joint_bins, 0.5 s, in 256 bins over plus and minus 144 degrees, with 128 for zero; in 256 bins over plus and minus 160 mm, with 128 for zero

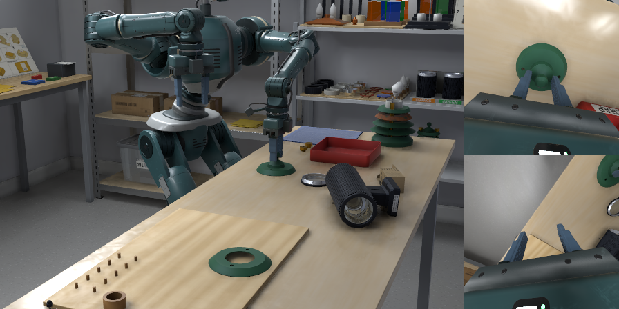R joints 133 67 -125 92 -74 95 -140, 443 -418 1004, 0 0 -100, 32 95 0, 60. L joints 94 -11 -115 62 107 -69 93, 466 -111 797, 0 -1 -100, -39 92 -1, 40. Torso joints 317. Base. Camera 1707 -1483 1311, -70 67 -27, 69 72 -1

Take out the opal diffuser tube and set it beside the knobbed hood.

128 128 128 128 128 128 128 140 133 130 131 130 131 124 132 172 128 128 128 128
